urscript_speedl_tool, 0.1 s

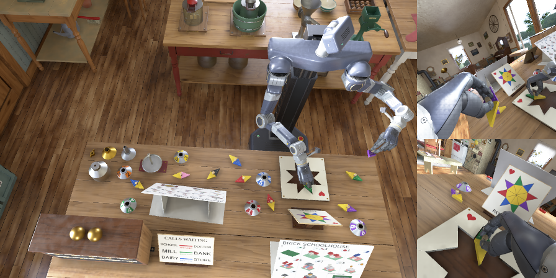R 564 1617 617, 27 95 -14, 15 -19 -97, 6, tips 15 36 124, 24 56 125, 7 59 125, -10 43 56, -22 41 51. L 857 1382 712, -47 81 -36, 35 54 76, 6, tips 16 -34 124, 24 -53 125, 6 -58 125, -10 -43 56, -22 -42 51. Base. Camera 1664, -1 87 49, 100 1 0

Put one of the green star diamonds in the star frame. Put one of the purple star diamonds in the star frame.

speedl(in_tool([-0.002, 0.014, 0.023, 0.00, 0.00, 0.00]), a=5) # right
rq_move(255) # right
set_thumb([0.000, 0.000, 0.000]) # right
set_index([0.000, 0.000, 0.000]) # right
set_middle([0.000, 0.000, 0.000]) # right
set_ring([0.000, 0.000, 0.000]) # right
set_little([0.000, 0.000, 0.000]) # right
speedl(in_tool([0.000, 0.000, 0.000, 0.00, 0.00, 0.00]), a=5) # left
rq_move(255) # left
set_thumb([0.000, 0.000, 0.000]) # left
set_index([0.000, 0.000, 0.000]) # left
set_middle([0.000, 0.000, 0.000]) # left
set_ring([0.000, 0.000, 0.000]) # left
set_little([0.000, 0.000, 0.000]) # left
set_base([0.000, 0.000, 0.00])
